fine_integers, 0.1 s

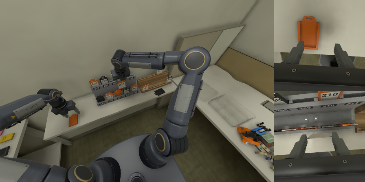R 520 -107 223, 33 0 -94, 1 -100 0, 53. L 475 283 77, -2 0 -100, 0 -100 0, 65. Base. Camera 43 -29 685, 58 -24 -78, -39 -92 0
51960,-10713,22326,-30955,-164,-5265,5312,47514,28349,7709,31390,-42,-304,6457,0,0,0

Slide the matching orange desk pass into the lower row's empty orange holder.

51885,-7200,21054,-30925,-97,-5316,4732,47700,30951,6292,31308,-39,-3093,6457,-1,0,1
